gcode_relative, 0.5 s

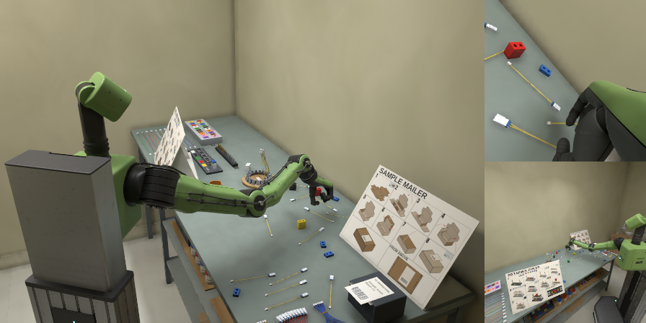R 615 -580 58, -14 -15 -98, 72 -69 0, 10, tips 17 29 107, 17 65 108, 7 43 74, -10 40 66. Base. Camera -906 -676 913, 88 24 -41, 26 -97 -1

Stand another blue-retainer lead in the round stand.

G91 G1 X-31.7 Y-32.8 Z4.2 A4.2 B-2.1 C-15.1 S10.3
